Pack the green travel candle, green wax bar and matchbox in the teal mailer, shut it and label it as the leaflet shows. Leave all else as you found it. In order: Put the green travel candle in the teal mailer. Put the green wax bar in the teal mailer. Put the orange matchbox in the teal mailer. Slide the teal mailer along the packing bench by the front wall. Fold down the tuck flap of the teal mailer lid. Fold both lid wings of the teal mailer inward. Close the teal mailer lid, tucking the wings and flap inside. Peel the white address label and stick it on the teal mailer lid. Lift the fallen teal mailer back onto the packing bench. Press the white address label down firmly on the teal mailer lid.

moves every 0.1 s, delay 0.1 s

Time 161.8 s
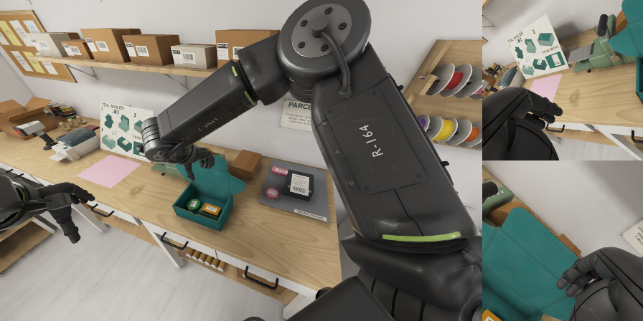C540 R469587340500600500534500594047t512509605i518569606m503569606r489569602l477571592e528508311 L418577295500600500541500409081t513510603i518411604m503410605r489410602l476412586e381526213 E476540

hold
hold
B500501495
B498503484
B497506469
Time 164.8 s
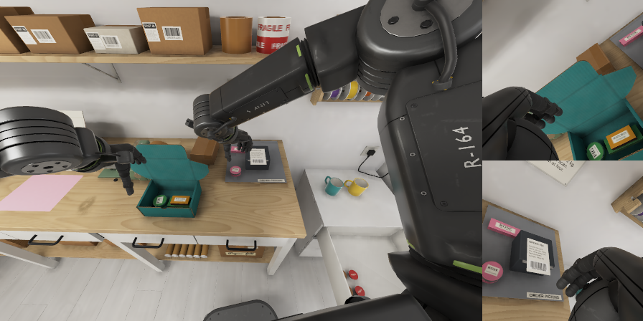C545 R504585346500600500561500579047t512509605i518569606m503569606r489569602l477571592e552506300 L442575318500600500512500401081t513510603i518411604m503410605r489410602l476412586e383524251 E493545

hold
hold
hold
hold
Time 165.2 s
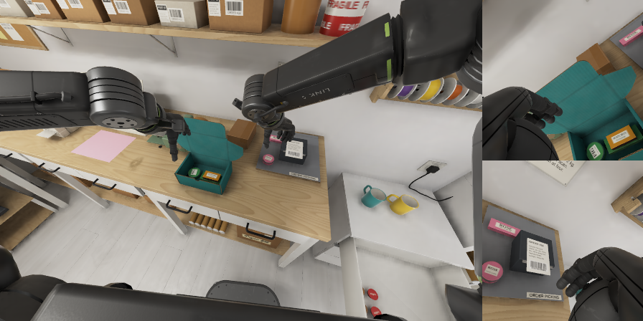C549 R528584344500600500576500565047t512509605i518569606m503569606r489569602l477571592e565505289 L462574329500600500491500400081t513510603i518411604m503410605r489410602l476412586e390523276 E505549

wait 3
R499502497499501502500
R495510492497503506500
R488522484492508513500
R480534473487513522500
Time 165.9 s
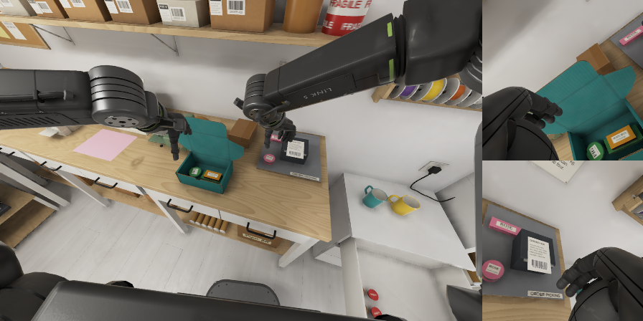C549 R528584343499600500577501564047t512509605i518569606m503569606r489569602l477571592e566505289 L462574330500600500490500400081t513510603i518411604m503410605r489410602l476412586e390523277 E506549

R470544462481521531500
R460549450474529538500e524540518
R450547440466539543500
R442539433457549546500
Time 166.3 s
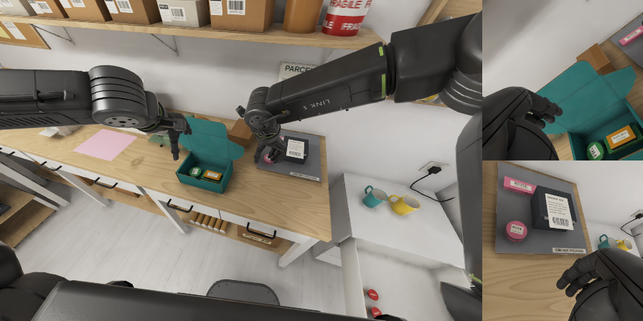C549 R519597333469594486582534545047t512509605i518569606m503569606r489569602l477571592e571514293 L462574330500600500490500400081t513510603i518411604m503410605r489410602l476412586e390523277 E506549

R438526431448560546500
R438511436437569543500
R444497448426576537500
R455486466413581531500e546595489
